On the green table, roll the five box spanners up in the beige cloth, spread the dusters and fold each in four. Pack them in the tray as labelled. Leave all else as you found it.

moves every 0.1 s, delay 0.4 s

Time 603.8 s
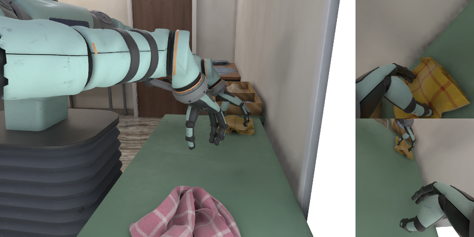C517 R511550380495600497580506560046t513510604i518569605m503569605e451502308 L544569468503600499401503516068t513501605i518419605m503420605e485511537

L501502500t500508498i500496500
L501501500t500509498i500495499m500493500
Lm500494499
L501502500t500508497i500496498m499492499
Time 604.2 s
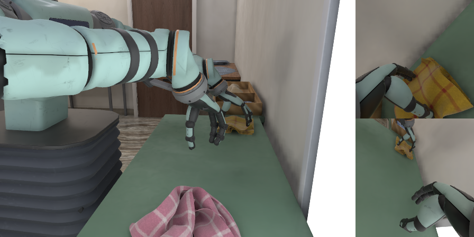C517 R511550380495600497580506560046t513510604i518569605m503569605e451502308 L545569468503600499401503516079t512506604i518415605m504414605e485511537

L502502500
Lt500503498i500497498
hold
Lt501496502m499499500
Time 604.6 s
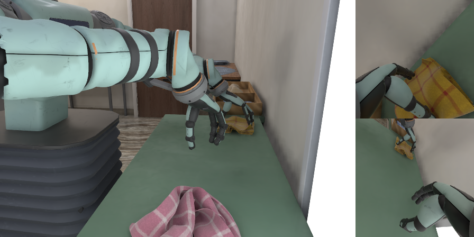C517 R511550381495600497580506560046t513510604i518569605m503569605e451502308 L546569468503600499401503516080t513513602i518411604m504409605e486511536

Lt500495503
Lt500495502m499501501
Li501497499
Lt500497501m500502501
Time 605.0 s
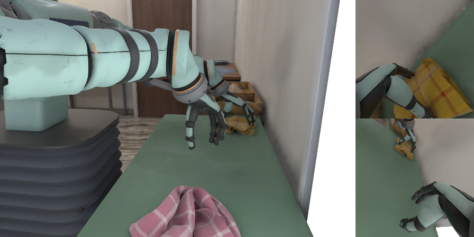C517 R511550380495600497580506560046t513510604i518569605m503569605e451502308 L546569468504600499401504516080t513515601i517411604m504406604e486511536

Lm500503501
Li500501500
Lt500498501i500502501m500504501
L499499501
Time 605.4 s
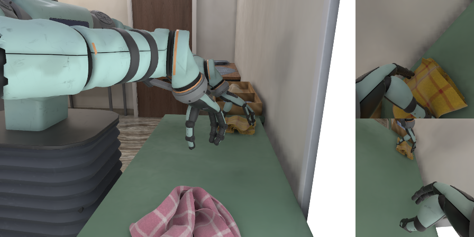C517 R511550380495600497580506560046t513510604i518569605m503569605e451502308 L546569468504600499401504516080t513511603i518409604m503407605e486511536

L499494501t500497501m500505501
L498489500500499501500
L498485500t499500500m500503500
L498484500t500501499m500500499
L498485500m500498499
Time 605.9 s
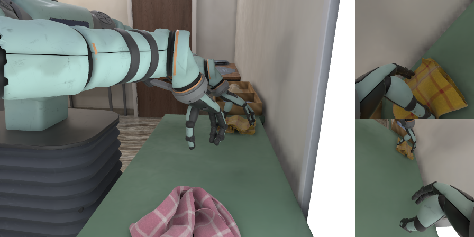C517 R511550381495600497580506560046t513510604i518569605m503569605e451502308 L547569468503600499401503516080t513510603i518410604m503410606e486511537

L498487500t500499501i500503501m500501500
L497491501500500499500
L495495501t500496501i500504501m500505500
L494498501500500499500t500494502m500501500
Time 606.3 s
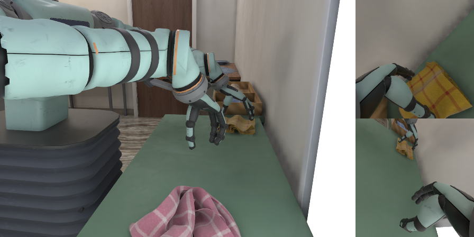C517 R511550381495600497580506560046t513510604i518569605m503569605e450501308 L546563468503600499401503515080t513509603i518410604m504411605e486508537

L494498501t500496501m500501500
L494497501499500498500i500503500
L494497501t500496501i500503501m500502500
L494498501500500499500t500501500i500501500m500501500
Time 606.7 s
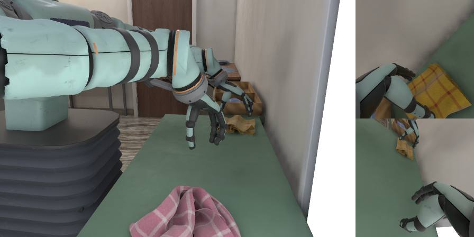C517 R511550381495600497580506560046t513510604i518569605m503569605e450501308 L545561468504600499401504515078t513506604i518415605m504415605e485506539

L494498501500500499500t500497500i500504500m500505500
L494498500500500499500t500498499i500503499m500505500
L494498500500500499500t500494499i500506499m500508500
L494497501500500498500t500498499i500504500m500505500
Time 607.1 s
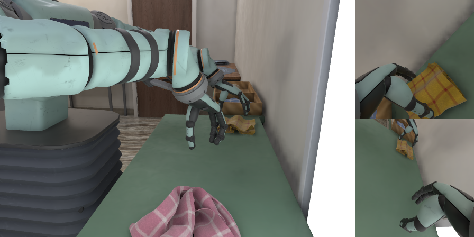C517 R511550381495600497580506560046t513510604i518569605m503569605e450501308 L542560469506600499401506515073t513503605i518418606m504416605e484506540

L494497501t500496500i500506500m500505500
L494498501500500499500t500495500i500506500m500505500
L494498501500500499500t500495500i500505500m500505500
L494497501500500499500t500495500i500505500m500505500
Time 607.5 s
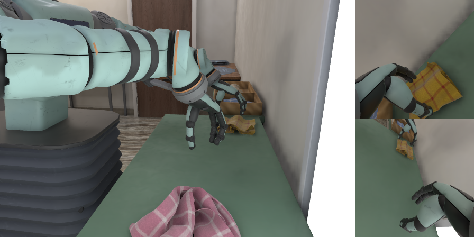C517 R511550381495600497580506560046t513510604i518569605m503569605e450501308 L540559469509600498402509515061t513498604i518424605m504424605e483506541

L495497501499500498500t500495500i500505500m500505500
L495497500t500495500i500505500m500505500
L494498500500500499500t500496500i500505500m500505500
L494498501500500499500t500496500i500505500m500505500
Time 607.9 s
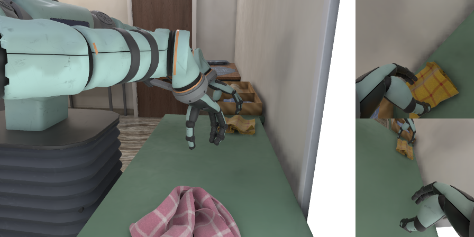C517 R511550381495600497580506560046t513510604i518569605m503569605e450501308 L538559470511599498402511515049t513492604i518431605m504430605e482506542

L495498501500500499500t500496500m500505500
Lt500496500
L498498500t500499500i500501500m500501500
L499498500t500495499i500504499m500502499
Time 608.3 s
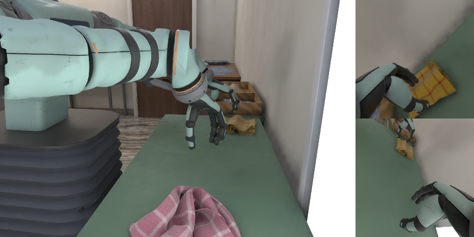C517 R511550381495600497580506560046t513510604i518569605m503569605e450501308 L536559470512599498402512515039t513488604i518437605m504435605e481507544

Lt499500500i500501500m499500500
L499500501500501499500t500496500i500502500m500502500
L499505502500504499500t500501500i500498500m500499500
L500509502500507499500t500496500i500502500m500501500
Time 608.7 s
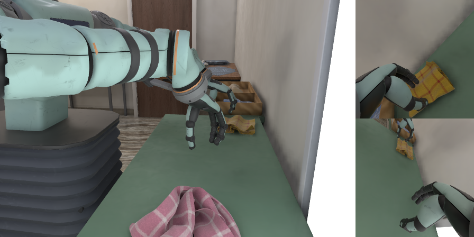C517 R511550381495600497580506560046t513510604i518569605m503569605e450501308 L535558470513599498402513515031t513483604i518441605m504439605e480507544

L500511502500508499500t500499500i500500501
L499511502500506500500t500497500i500501500
L499510501500503500500t500500501i500499500m500501500
L499509500t500500501
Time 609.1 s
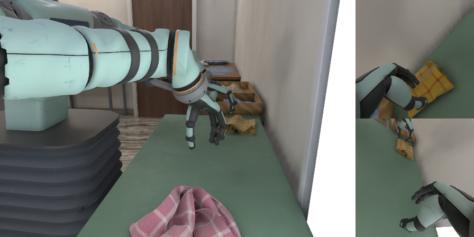C517 R511550381495600497580506560046t513510604i518569605m503569605e450501308 L536562470514599497403514522029t513482604i518441605m503439605e479507545

L500508499t500501500
L500507500
hold
hold
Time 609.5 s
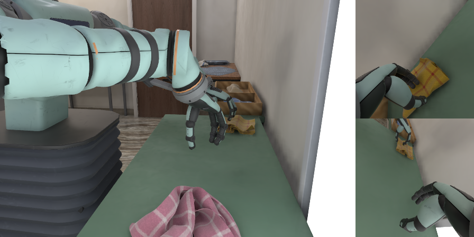C517 R511550381495600497580506560046t513510604i518569605m503569605e450501308 L536567471514599496405514526028t513481605i518440605m503440605e478509545

hold
L499499500
L499500500
hold
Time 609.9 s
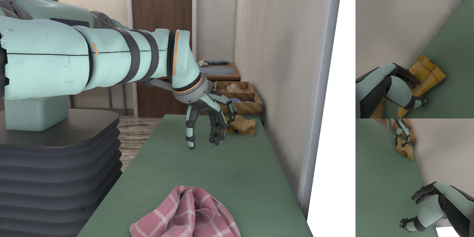C517 R511550381495600497580506560046t513510604i518569605m503569605e451501308 L536568471514599496405514526028t513481605i518440605m503440605e478511545

hold
L499500500
hold
Lt500498500i500501500
L500500499t501493499i500504499m500502500
Lt501485497i500509498m500504499
L500500500t502476492i499515496m500508498
Lt502477491i499515495m500509497
L499499500t501490497i500508498m500505499
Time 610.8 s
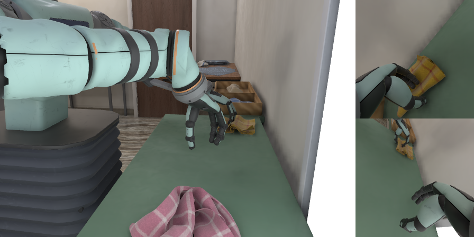C517 R511550381495600497580506560046t513510604i518569605m503569605e451502308 L536569471514599496404514526027t513481604i518441605m503440605e478511545

L499499500t500501501i500501500m500501500
L499500500t500504502i500500501m500499502
Lt500505502
L500500500t500505502i500499501
